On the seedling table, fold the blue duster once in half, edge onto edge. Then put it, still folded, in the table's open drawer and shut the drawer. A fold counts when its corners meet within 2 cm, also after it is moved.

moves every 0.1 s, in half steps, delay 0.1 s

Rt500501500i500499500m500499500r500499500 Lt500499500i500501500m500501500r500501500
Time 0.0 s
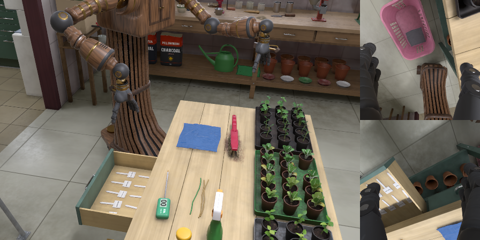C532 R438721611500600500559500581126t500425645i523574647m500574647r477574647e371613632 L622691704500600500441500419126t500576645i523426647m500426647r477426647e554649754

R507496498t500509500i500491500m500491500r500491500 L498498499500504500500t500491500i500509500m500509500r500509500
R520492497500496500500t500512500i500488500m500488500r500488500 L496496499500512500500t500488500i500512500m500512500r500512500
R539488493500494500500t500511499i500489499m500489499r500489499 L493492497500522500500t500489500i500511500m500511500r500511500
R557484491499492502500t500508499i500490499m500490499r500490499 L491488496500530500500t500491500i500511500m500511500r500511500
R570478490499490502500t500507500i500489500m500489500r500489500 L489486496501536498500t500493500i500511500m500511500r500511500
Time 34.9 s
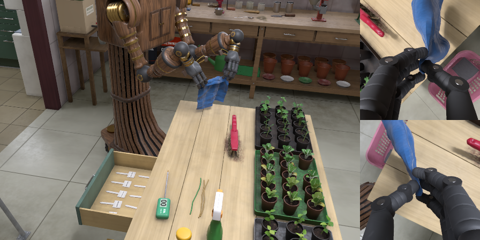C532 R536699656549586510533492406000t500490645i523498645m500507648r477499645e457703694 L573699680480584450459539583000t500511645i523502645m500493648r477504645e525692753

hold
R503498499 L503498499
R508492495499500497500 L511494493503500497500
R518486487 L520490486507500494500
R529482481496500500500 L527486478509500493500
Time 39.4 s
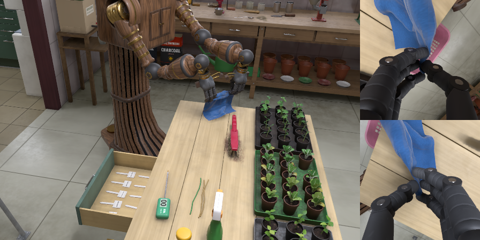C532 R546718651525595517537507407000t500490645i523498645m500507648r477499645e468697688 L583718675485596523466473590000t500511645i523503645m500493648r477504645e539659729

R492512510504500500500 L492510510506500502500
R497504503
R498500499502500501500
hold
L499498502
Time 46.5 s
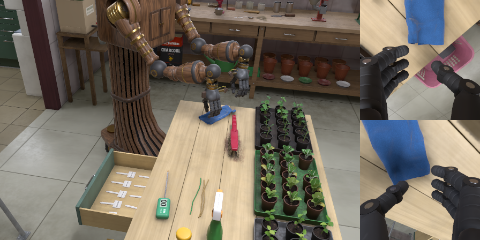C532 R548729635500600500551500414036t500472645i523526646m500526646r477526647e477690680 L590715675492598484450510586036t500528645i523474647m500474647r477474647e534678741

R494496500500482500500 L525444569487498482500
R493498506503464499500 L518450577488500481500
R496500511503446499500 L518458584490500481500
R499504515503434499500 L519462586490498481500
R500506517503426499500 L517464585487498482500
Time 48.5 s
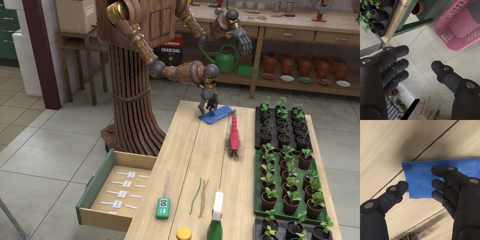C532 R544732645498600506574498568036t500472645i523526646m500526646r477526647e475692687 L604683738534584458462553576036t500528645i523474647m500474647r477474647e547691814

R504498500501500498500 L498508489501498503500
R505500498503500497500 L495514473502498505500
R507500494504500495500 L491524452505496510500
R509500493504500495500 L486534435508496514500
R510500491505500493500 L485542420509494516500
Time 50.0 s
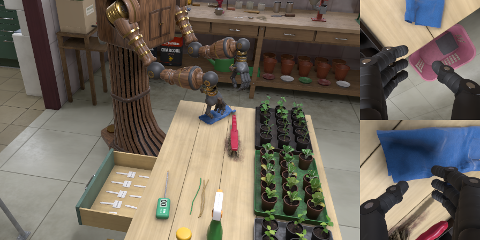C532 R556733637521596521571471564036t500472645i523526646m500526646r477526647e474689674 L591716681498598482438512577038t500528645i523473647m500473647r477473647e530685747

R513506494505500493500 L479554432508494514500
R507506494505500493500 L476552440507496509500
R504504495503500493500 L479546447506496507500
R501504496 L483534459504496501500
R503502497501500498500 L488522474501496496500
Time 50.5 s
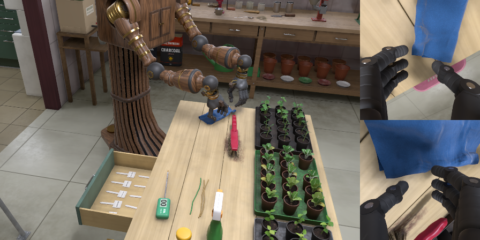C532 R559735635527593525569463563036t500472645i523526646m500526646r477526647e474688670 L585731663489599491433499575038t500528645i523473647m500473647r477473647e536669734

R503500499501500498500 L493512489
L497502497
hold
hold
R500506500 L499512497
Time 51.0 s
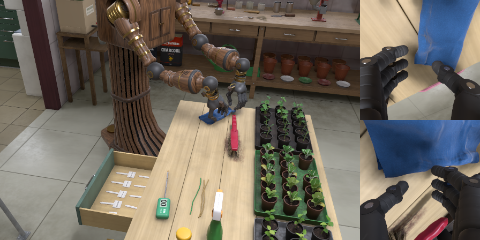C532 R560735635528593525569463562036t500472645i523526646m500526646r477526647e474688670 L584733662490599491433500574038t500528645i523473647m500473647r477473647e536668733

R500512500 L500524496
R499514502 L500524496
R499514502 L499522497
R499514502 L498520499
R500510500 L500514500500502500500t500495500i500505500m500505500r500504500
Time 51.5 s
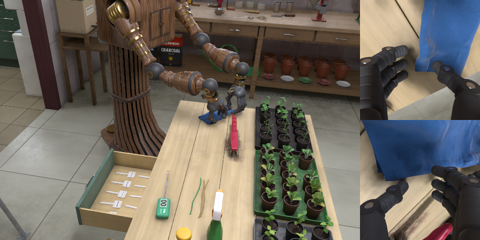C532 R560739635528593525569463562036t500472645i523526646m500526646r477526647e473688670 L584739661490599491433500574038t500528645i523473647m500473647r477473647e538665733

R500506500 L499508504501502503500i500506500r500505500
L495502507t500495500i500506500m500505500r500505500
R499500502502502501500 L493500506501500503500t500495500i500506500m500505500r500505500
L493500506503500503500t500495500i500506500m500505500r500505500
Rt500500501 L493498508504500501500t500495500i500506500m500505500r500505500
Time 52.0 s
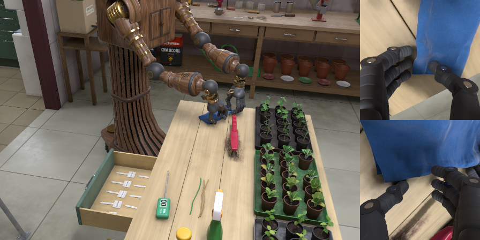C532 R560739636527593526569462562036t500473644i523526646m500526646r477526647e474688670 L583740662487599492433497574024t500522645i523482647m500480647r477480647e538665733

L493498508504500501500t500495500i500506500m500505500r500505500
L492500505503500503500t500495500i500506500m500505500r500505500
L494498504t500495500i500506500m500505500r500505500
L493500506503500503500t500495500i500506500m500506500r500505500
Rt500498500 L493500506t500495500i500506500m500506500r500505500
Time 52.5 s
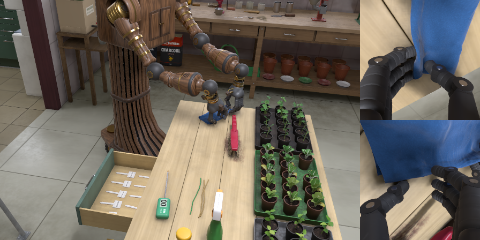C532 R560739635527593526569462562035t500474645i523526646m500526646r477526647e473688670 L581740664485599495433494574010t500515645i523490647m500488647r477487647e538666733

L497498503502500501500t500495500i500506499m500506500r500505500
Lt500495500i500507499m500506500r500505500
Lt500495500i500506500m500506500r500505500
Rt500498500 L501500503t500495500i500505500m500506500r500505500
Lt500494500m500507499r500505500
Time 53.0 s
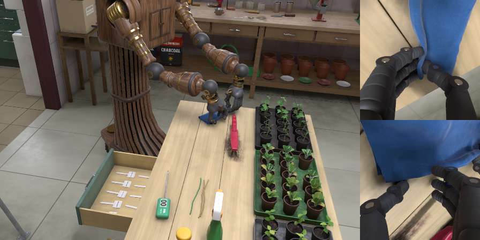C532 R560739635528593526569462562035t500473645i523526646m500526646r477526647e473688670 L580740664485599496433493574000t500511646i523498647m500493648r477494647e537666733

Rt500498501 Lt500497499m500504498r500505500
Rt500498501 Lt500494497i500502499m500507497r500502499
Lt500490495i500503498m500509496r500503498
R500500500 Lt500488495i500504498m500511496r500503498
Lt500488495
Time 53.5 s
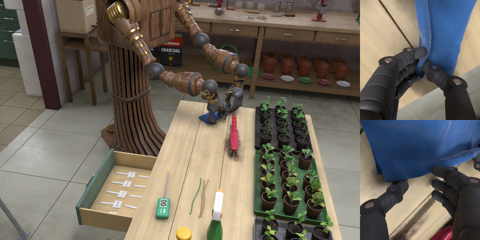C532 R560739635527593526569463562035t500473645i523526646m500526646r477526647e473688670 L581740664485599496433493574000t500509646i523502645m500492649r477499645e537666733

hold
R498500499t500497500 L500498500
R501500503 L501498503
R500500504 L500494504503500503500
R497500507 L496488505505500504500
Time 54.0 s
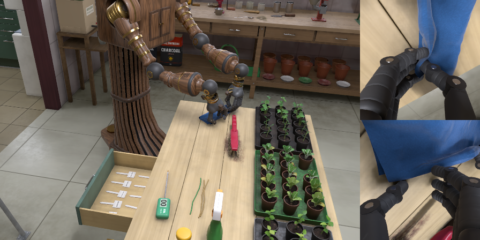C532 R559739636527593526569463562037t500471645i523526646m500526646r477526647e473688670 L580740665484599497433492574000t500508645i523504645m500491650r477500645e538666733

R493500508 L493486506505500504500
R490500509 L490492509506500507500
R492500510t500499500 L489496511506498507500
R493500508 L488500510505500504500
R492502505t500500501 L488502510505500504500
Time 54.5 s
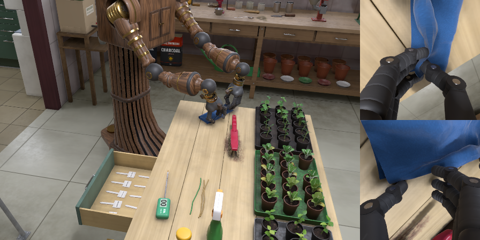C532 R558739638527593526569462562037t500471645i523526646m500526646r477526647e471690672 L578738667479598502434485573000t500508645i523504645m500491650r477500645e538666733

R492500505t500501500i500499500r500499500 L490500509505500504500
R493500508t500505499i500497499m500498499r500497499 L492502510505500504500
R492500510t500507498i500496499m500496499r500495499 L489502511505500504500
Rt500505499m500497500r500497500 L493500508503500503500
R498498499t500502500
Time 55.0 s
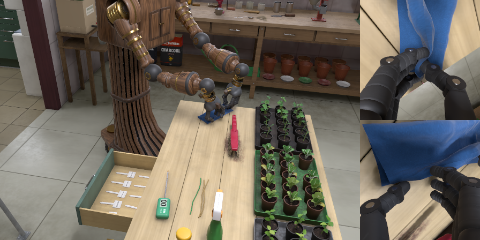C532 R556739640527593526569462562030t500476644i523523646m500524646r477523646e470692674 L576739670476597506434479572000t500508645i523504645m500491650r477500645e538666733

Rt500495501i500503501m500503501r500503501
hold
Rr500503500 L498498499
hold
hold
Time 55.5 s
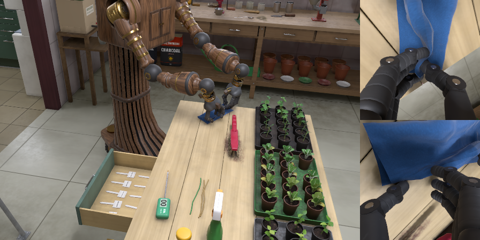C532 R556739639528593526569462562035t500473644i523525647m500526646r477525647e470692674 L575739670476597506434479572000t500508645i523504645m500491650r477500645e538665733

R500498500 L497498501
R502498501 L499498504
hold
hold
L500500500
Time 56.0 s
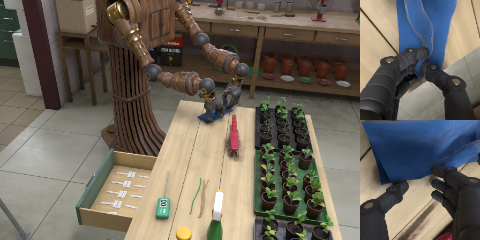C532 R556739639527593526569462562036t500472644i523525647m500526646r477526646e470692674 L575739670476597506434479572000t500508645i523504645m500491650r477500645e537666733

R497498501 L498500499
L496504499
L499506497t500492496i500499500m500511495r500499500
L504504495t500502498i500488502m500501497r500489501
L507500494t500515499i500476502m500488497r500482501
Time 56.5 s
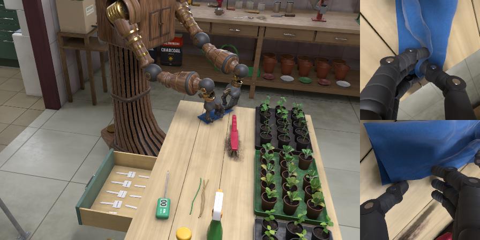C532 R556739639527593526569462562036t500472644i523525647m500526646r477526646e470692674 L575740669476597506434479572000t500508645i523501645m500490649r477498645e538664732

R499498502 L505498493t500520500i500473501m500486497r500478501
L505498493t500519500m500484499r500482501
L507498494t500511500i500489500m500490500r500488501
L507494494t500505500
L504486495496500499500
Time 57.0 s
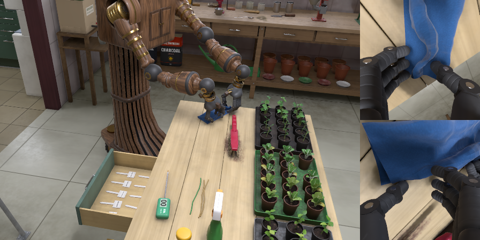C532 R556739640527593526569462562036t500472644i523525647m500526646r477526646e470692674 L577739667476597506434479572035t500527645i523475646m500474647r477475647e544654729

R497498501 L502478494494500498500
L501472496494500498500
L505464493494500498500
L503470493494500498500
L505474493494500498500
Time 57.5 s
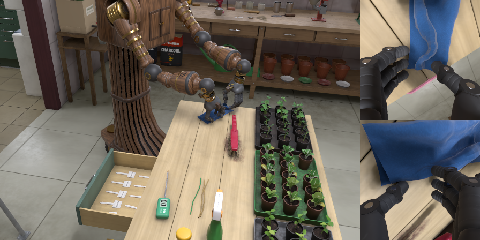C532 R556739640527593526569462562036t500472644i523525647m500526646r477526646e470692674 L578732665478598500433485573036t500527645i523475646m500474647r477474647e538664732

L503484497
L500494500
hold
L499500502
hold
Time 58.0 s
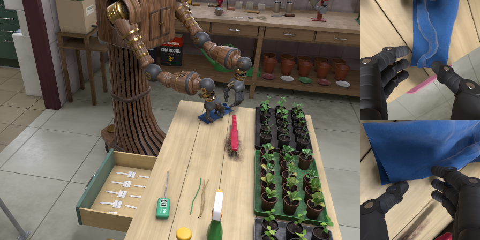C532 R556739640528593526569462562036t500472644i523525647m500526646r477526646e470692674 L579730665478598499433486573036t500527645i523475646m500474647r477474647e538665732

hold
L495504502489500507500t500504500i500496500m500497500r500497500
L489510507477500510500t500512500i500488500m500488500r500488500
R500500500 L488516510469498514500t500513500i500487500m500488500r500487500
L486520510465498514500r500490500
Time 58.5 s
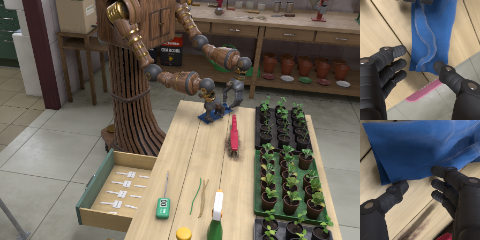C532 R556739640527593526569462562036t500472644i523525647m500526646r477526646e470692674 L577731665473596488434491574048t500533645i523468647m500468647r477468647e536670736

L490524505473498509500
L496524500485498501500m500498500
L498520495493500495500
L504516491498500493500
R501498503 L512512485503498493500
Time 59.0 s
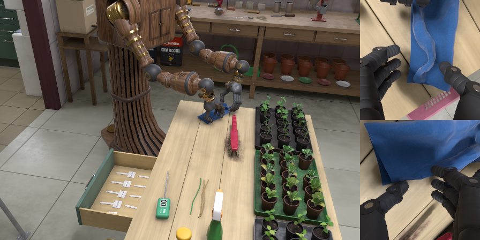C532 R555739640528593526569462562036t500472644i523525647m500526646r477526646e470692674 L575738665471591471433502575062t500541645i523461646m500462647r477461647e533680743

R502500501 L517506483505498491500
L518502481506500489500
L514500480506500489500
L511498481504500491500
R497498501 L511496483501500492500
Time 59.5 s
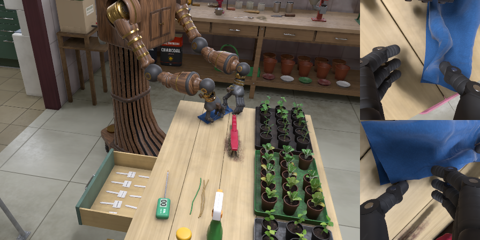C532 R556739640527593526569462562036t500472644i523525647m500526646r477526646e470692674 L580739660479595476433504574062t500541645i523461646m500462647r477461647e536673738

R498498499 L513498482499500491500
L514498480499498491500
L512494479499500491500
L509486482500500494500
L505474491
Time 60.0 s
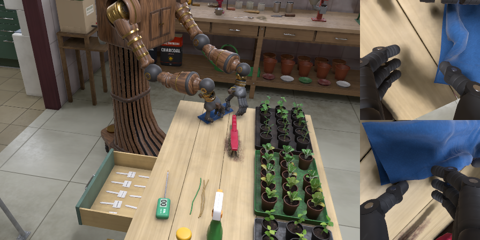C532 R556739639528593526569462562036t500472644i523525647m500526646r477526646e470692674 L584738654486596475433509574062t500541645i523461646m500462647r477461647e538667734

L503464499
L501466503
L499472502
L499484502
L500494500
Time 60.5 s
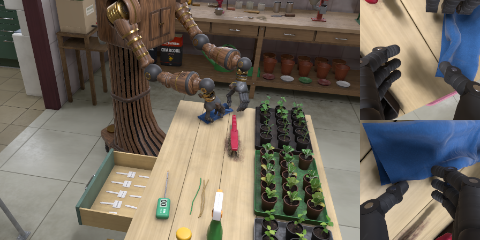C532 R556739640527593526569462562036t500472644i523525647m500526646r477526646e470692674 L584730654486596475433510574062t500541645i523461646m500462647r477461647e537668734

hold
hold
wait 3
L502500501
hold
hold
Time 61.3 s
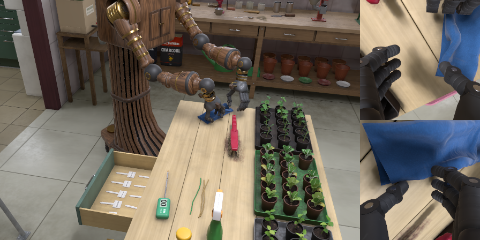C532 R556739640527593526569462562036t500472644i523525647m500526646r477526646e470692674 L585730654486596475433509574062t500541645i523461646m500462647r477461647e537668734

hold
R501488498 L502492507502500501500t500492500i500508500m500508500r500508500
R501476496 L505484515503500499500t500488500i500512500m500512500r500512500
R503468497 L512474526506500496500t500488500i500512500r500512500
R505468504 L518468537508500495500t500497500i500501500m500501500r500502500
R510472519504498501500 L527468549511500493500t500498500i500502500m500503500r500503500
